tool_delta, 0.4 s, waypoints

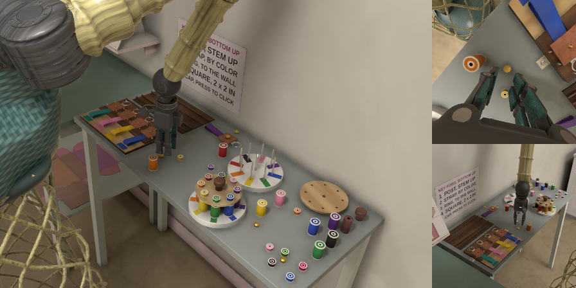R -99 853 1198, 0 100 -1, 29 1 96, 32. Base. Camera 905, 4 57 82, 100 -7 0

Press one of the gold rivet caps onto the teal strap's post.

R500500502500500500500 B500500500
